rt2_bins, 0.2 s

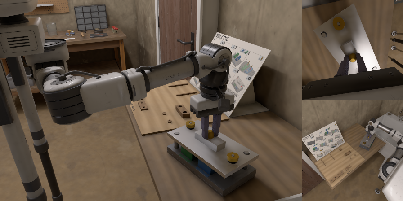R 650 -345 115, 0 0 -100, -100 2 0, 23. Base. Camera 305 -868 519, 28 86 -43, 94 -33 -5

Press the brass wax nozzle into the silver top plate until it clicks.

0 129 128 128 127 129 128 169 128 128 128
